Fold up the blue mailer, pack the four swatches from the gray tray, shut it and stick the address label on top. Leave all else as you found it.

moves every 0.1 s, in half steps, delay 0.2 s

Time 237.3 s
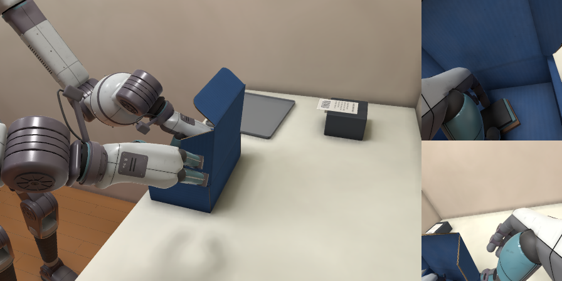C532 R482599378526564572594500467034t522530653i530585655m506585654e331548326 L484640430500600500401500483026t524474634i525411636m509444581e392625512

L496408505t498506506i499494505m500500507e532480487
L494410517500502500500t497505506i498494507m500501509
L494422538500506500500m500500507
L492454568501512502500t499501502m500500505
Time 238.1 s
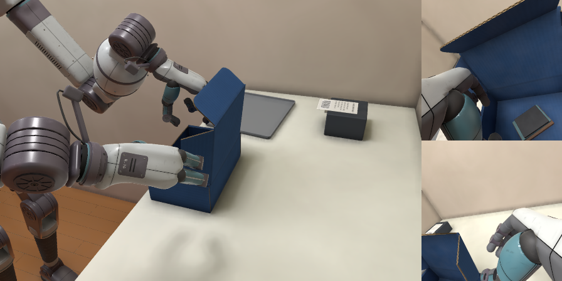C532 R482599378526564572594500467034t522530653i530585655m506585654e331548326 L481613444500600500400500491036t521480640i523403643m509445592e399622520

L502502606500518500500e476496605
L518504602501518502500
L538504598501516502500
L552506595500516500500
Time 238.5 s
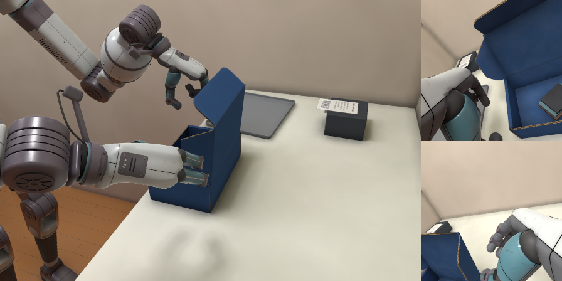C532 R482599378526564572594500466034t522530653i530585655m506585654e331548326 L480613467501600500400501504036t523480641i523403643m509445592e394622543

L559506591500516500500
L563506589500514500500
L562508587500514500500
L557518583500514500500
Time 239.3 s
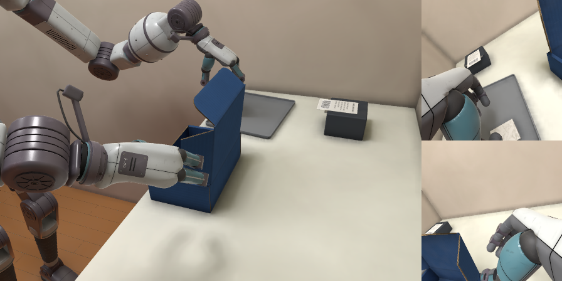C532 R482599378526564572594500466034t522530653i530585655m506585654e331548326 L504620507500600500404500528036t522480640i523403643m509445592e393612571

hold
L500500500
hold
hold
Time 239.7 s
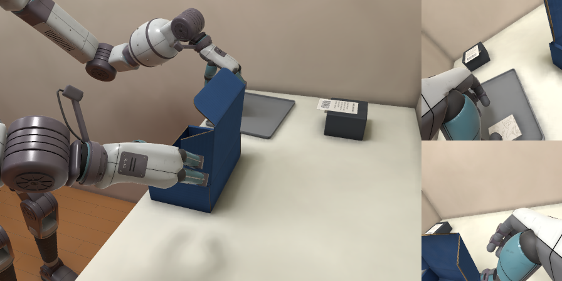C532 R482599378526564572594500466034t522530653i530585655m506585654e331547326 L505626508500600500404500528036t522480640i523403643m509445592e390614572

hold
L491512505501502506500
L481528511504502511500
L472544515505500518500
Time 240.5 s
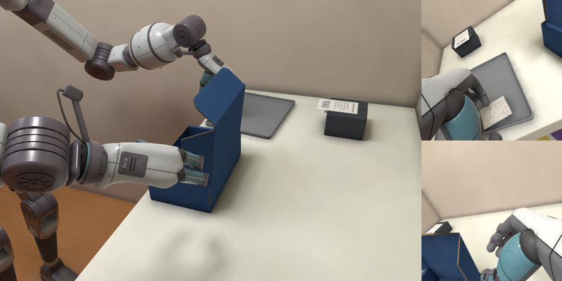C532 R482599378526564572594500466034t522530653i530585655m506585654e331548326 L498635512487599504405486529036t522480640i523403643m509445592e389613574

L500520500
L506514499
L514512497
L525512495i499497501
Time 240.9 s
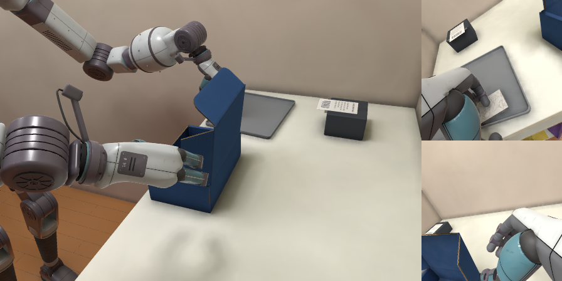C532 R482599378526564572594500466034t522530653i530585655m506585654e331547326 L497639512486599504405485529035t522480640i523405642m509445592e387614574

L532510496i499494502
L537508496i499492502
L535508497i499491503
L529508498i498491503
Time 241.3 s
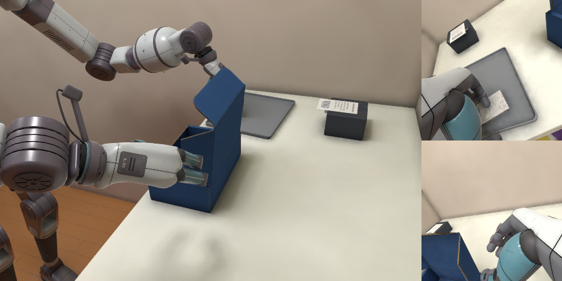C532 R481599378526564572594500466034t522530653i530585655m506585654e331548326 L502640511486599504405485529033t522480640i524408641m509445592e390613572

L521510497i498491503
L512510498i498491503
L504510500
L501500502i498491502
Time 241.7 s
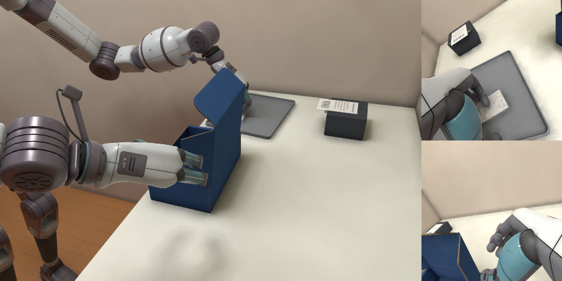C532 R481599378526564572594500466034t522530653i530585655m506585654e331548326 L508639511486599504405485529035t522480640i523405641m509445592e395612569

L503488501501500502500
L516468496499500494500
L528448489495500482500i500501500
L530448488496500480500i501506499
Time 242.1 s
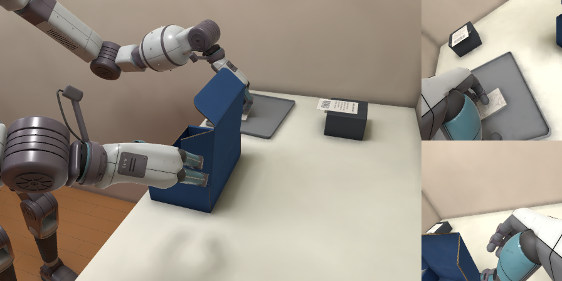C532 R482599378526564572594500466034t522530653i530585655m506585654e331548326 L509638511486599504405486529039t523480641i522397644m509445592e396612569

L525462491496500484500
L514480497497500490500i500504499
Li500502499
L500502500
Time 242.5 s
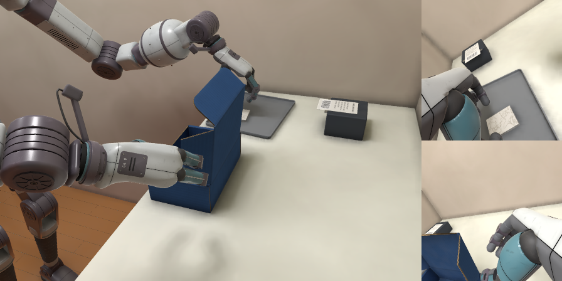C532 R482599378526564572594500466034t522530653i530585655m506585654e331548326 L515628508499600500404499529036t523480641i523402643m509445592e397611569

hold
L500502500
L504514498
L508526498500498500500
L511536499
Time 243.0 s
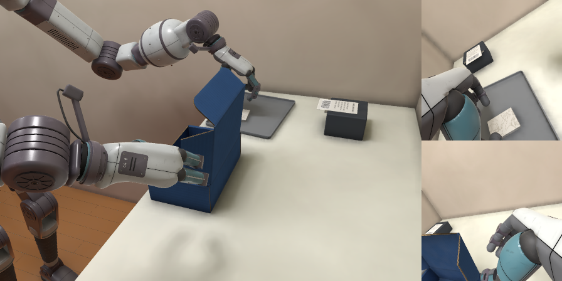C532 R482599378526564572594500467034t522530653i530585655m506585654e331547326 L515628508500600500404500529036t523480641i523403642m509445592e397611569

L511542499
L508542498
L504536500
L503530501
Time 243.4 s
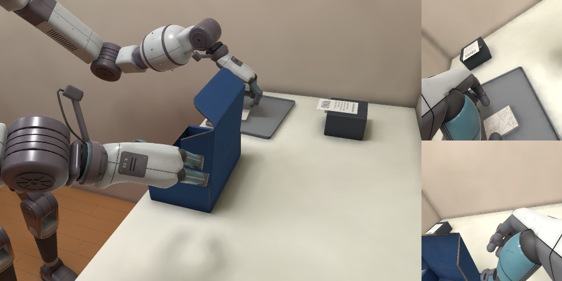C532 R482599378526564572594500466034t522530653i530585655m506585654e331547326 L517635508499600500404499528036t523480641i523403642m509445592e396612567

L500526500
L500522500
L500516500
L500510500
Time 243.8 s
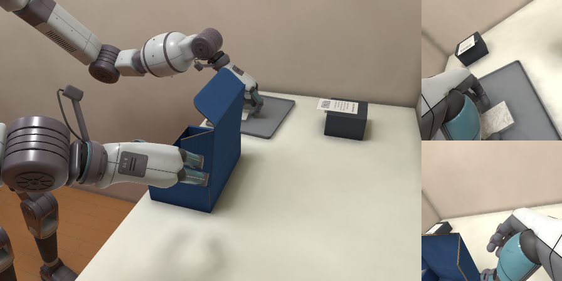C532 R482599378526564572594500466034t522530653i530585655m506585654e331547326 L518642508500600500404500528036t523480641i523403642m509445592e395614566

hold
hold
Lt501501501i500500501
hold
hold
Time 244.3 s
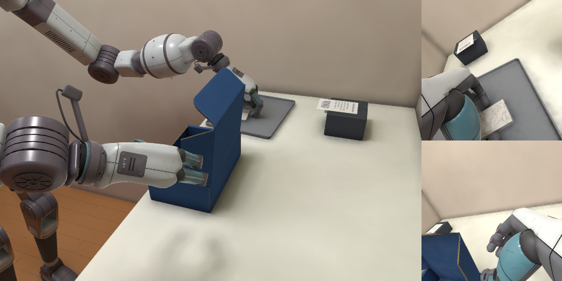C532 R481599378526564572594500466034t522530653i530585655m506585654e331548326 L518643508500600500404500528036t522480640i523403642m509445592e395614566

R504502500
L500510500500498500500
hold
L499510498500500500500
Lt501501501
L500512500t501496494i501503494
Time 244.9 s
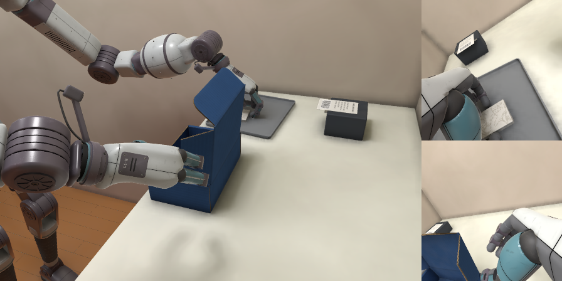C532 R482599378526564572594500467034t522530653i530585655m506585654e331548326 L518643508500600500404500528036t523481640i523404642m509445592e395614566

L500514500t502495493i502504493
L500516500t501495494i501504494
L499512498t501496498i501504498
L499510498t500497499i500505499
Lt500502503i500501500
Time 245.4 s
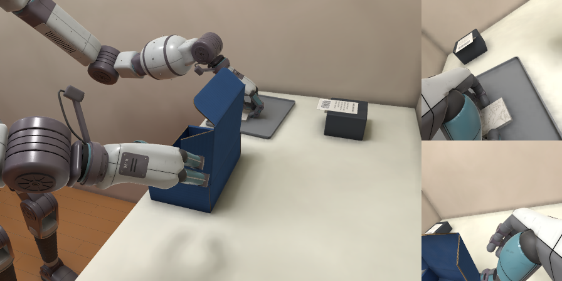C532 R482600378526564572594500466034t522530653i530585655m506585654e331548326 L518645508500600500404500528029t524476634i525408636m509445592e394615566

L498510501t500500502i500502499m500501499
Lt500499502i500502499m500501496
hold
Lt501498499i501505500m500500496
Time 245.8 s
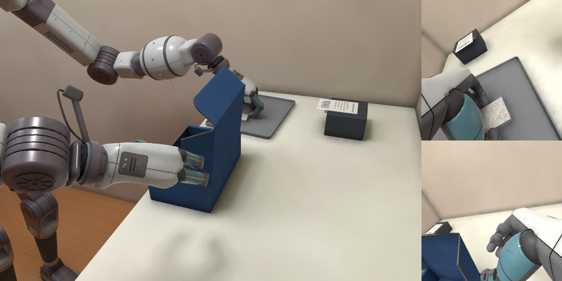C532 R482599378526564572594500466034t522530653i530585655m506585654e331548326 L518645508500600500404500528027t524475634i525409635m509445592e394615565

Lm500500496
hold
Lt500497499m500500496
R500500500
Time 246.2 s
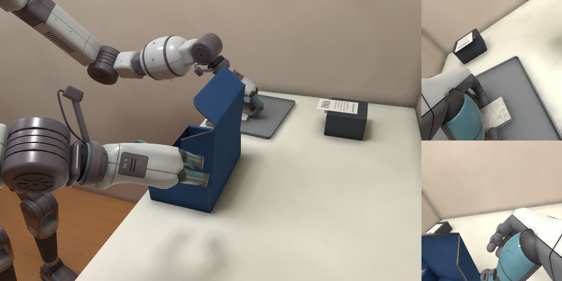C532 R482599378526564572594500466034t522530653i530585655m506585654e331548326 L518645508500600500404500528026t524475634i525410635m509446587e394615565

L500506500m500500497
L500500500m500499497
L500494500
L500488500
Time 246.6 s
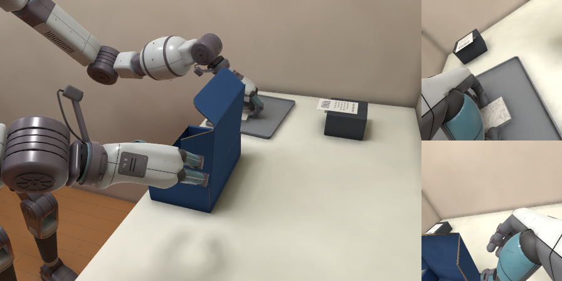C532 R482599378526564572594500466034t522530653i530585655m506585654e331548326 L518645508500600500404500528026t524474633i525410635m509446583e394615565

L500482500
L498480501
L498480501
L500480500
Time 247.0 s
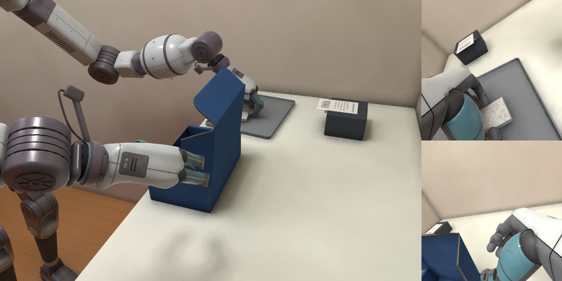C532 R482599378526564572594500467034t522530653i530585655m506585654e331548326 L518644508500600500404500528026t524474633i525410636m509445581e394614566

L502476499
L500474500
L500480500
L500490500
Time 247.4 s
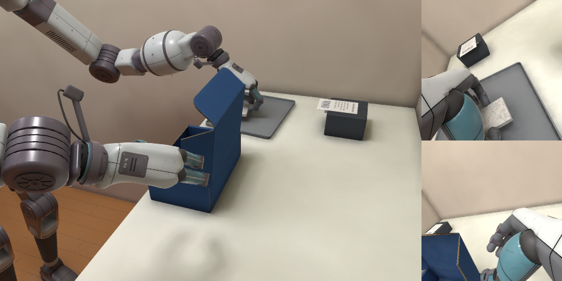C532 R482599378526564572594500466034t522530653i530585655m506585654e331548326 L518639508500600500404500528026t524474633i525410636m509445581e396613566

hold
hold
hold
hold
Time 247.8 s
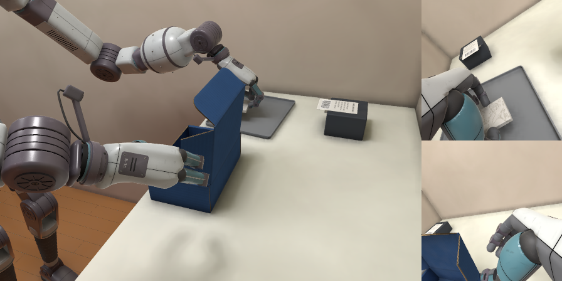C532 R482599378526564572594500467034t522530653i530585655m506585654e331548326 L518636508500600500404500528026t524474633i525410636m509445581e396612567

hold
R497500499
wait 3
L494480485
L484458468
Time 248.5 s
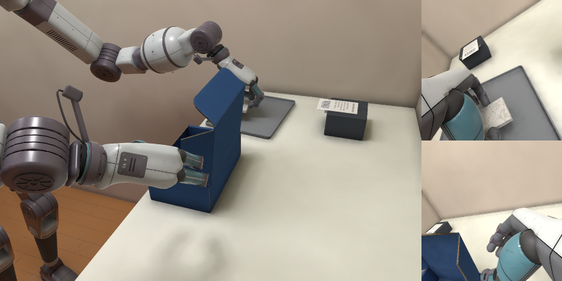C532 R482599378526564572594500466034t522530653i530585655m506585654e331548325 L518636508500600500404500528026t524474633i525410636m509445581e396612567

L477434451
L469424440
L455426431500496500500e516504464
R500500500 L441442430500492500500
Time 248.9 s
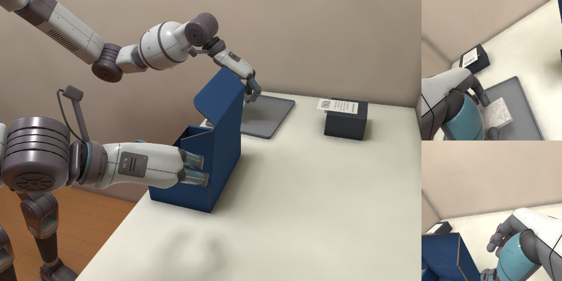C532 R482599378526564572594500467034t522530653i530585655m506585654e331548326 L514626500500600500404500528026t524474633i525410636m509445581e398612565

L425462430501486502500
L411480435501482502500
L405492436499482503500
L410496436501482502500
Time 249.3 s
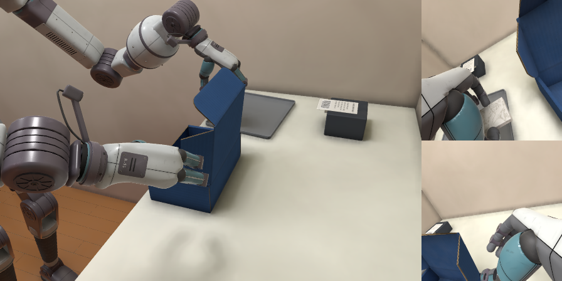C532 R482599378526564572594500467034t522530653i530585655m506585654e331548326 L501614485501600500402501520026t524474633i525410636m509445581e400614557

L423496424501480502500
L441496409501480502500
L471498395501482502500
L498498389501482502500
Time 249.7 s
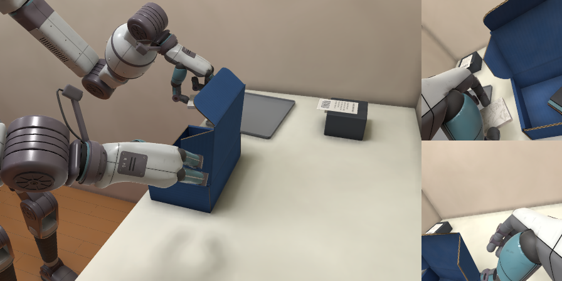C532 R481599378526564572594500467034t522530653i530585655m506585654e331548326 L483613470501600500400501506026t524474633i525410636m509445581e394621547

L512498386501482502500
L513500388500484500500
L512508393500484500500
L509522406499486498500
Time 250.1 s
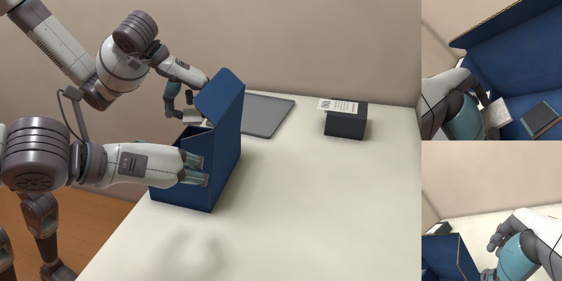C532 R482599378526564572594500467034t522530653i530585655m506585654e331548326 L482613447500600501400500492026t524474633i525410636m509445581e399622525

L506550440499492498500e491504464
L504576477499496498500e477516504
L502590499e468522520
L499584503e467520523
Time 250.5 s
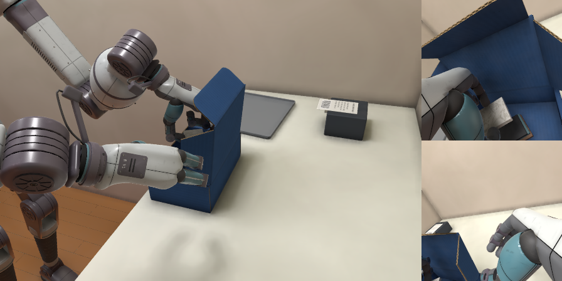C532 R481600378526564572594500466034t522530653i530585655m506585654e331548326 L484620430500600501401500484026t524474633i525410636m509445581e400620508

L499568503
L498548501
L500530500
L500518500
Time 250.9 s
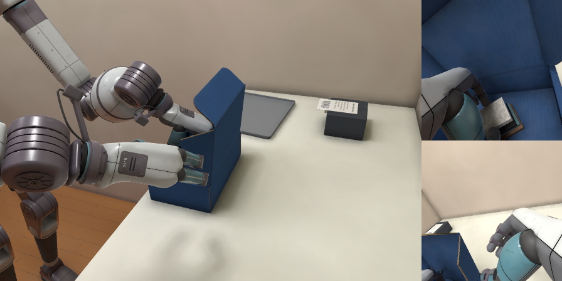C532 R482599378526564572594500466034t522530653i530585655m506585654e331548326 L484636430500600500401500483026t524474633i525410636m509445581e394624511

L501508502
hold
hold
hold
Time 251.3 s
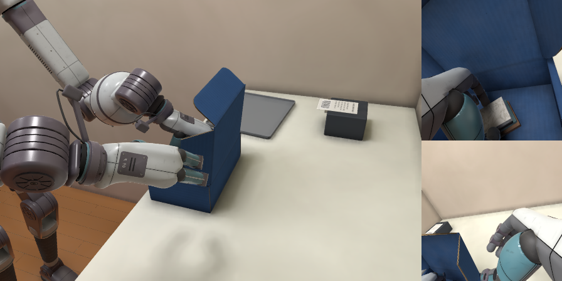C532 R482599378526564572594500466034t522530653i530585655m506585654e331548326 L484639430501600500401501483026t524474633i525410635m509445581e393625512

L498502501t500499500i500502499
L498496501t500500501i500501500
L500472500t500501500i500499500
L500444500
L499420503t500501499i500499500
L493414508t500502500i500499500e531482490
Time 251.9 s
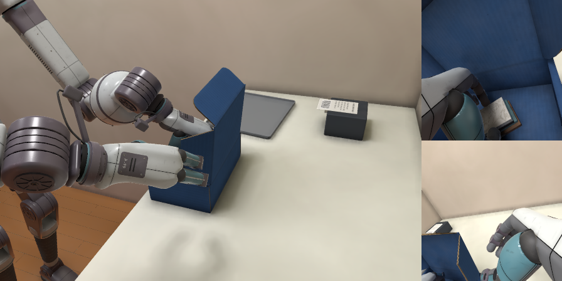C532 R482599378526564572594500467034t522530653i530585655m506585654e331548326 L484639430500600500401501483027t524475634i525409635m509445581e393625512

L480418525501500502500t498505506i499495506m500500502e525486504
L468428538t496505509i498496508m500501507
L467444539t497503507i498497507m500500507
L472460532t498501503i499498504m500500507
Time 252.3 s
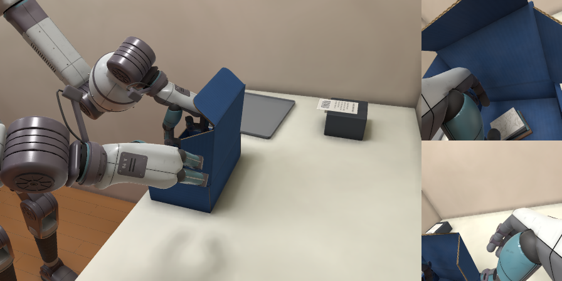C532 R482599378526564572594500467034t522530653i530585655m506585654e331548326 L482620432501600500401501483031t524478635i525407637m509445581e398622510

L485480518t499501501m500500506
L497494506
Lt502501501
Lt502501501
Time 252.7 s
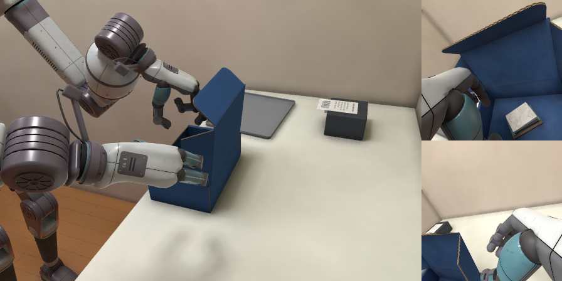C532 R481599378526564572594500467034t522530653i530585655m506585654e331548326 L476611439501600500401501483037t521481642i523402645m509446590e399622513

hold
Lt501503502i500496503m499500505
Lt501512508i501485509m499497525
Lt500522509i504479509m497471550
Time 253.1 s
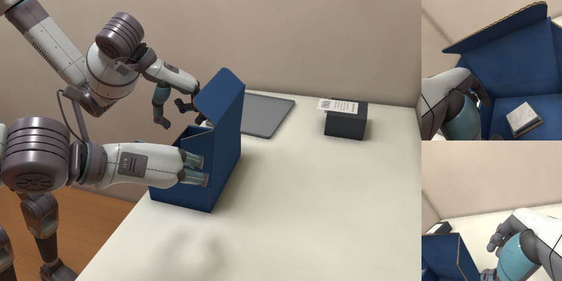C532 R482599378526564572594500467034t522530653i530585655m506585654e331548326 L476611439500600500401500483038t522482643i523402645m509446592e399622513

Lt495523506i505478505m497434554
Lt497519501i506488501m498437535
Lt503511500i504495500m500457511
Lt502505499i502496499m501479500
